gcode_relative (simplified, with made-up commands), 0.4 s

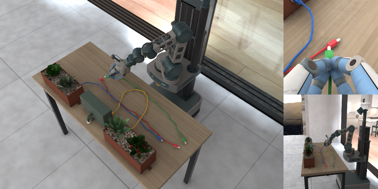R 458 -115 69, 43 -53 -73, -87 -5 -48, 0, tips 0 -7 160, 12 0 160, 0 11 160, -15 0 159. Camera 1175 915 1415, -43 -45 -78, -72 70 -1

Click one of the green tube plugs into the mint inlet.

G91 G1 X30.6 Y-69.7 Z17.8 A-1.0 B-0.7 C14.5 S0.0
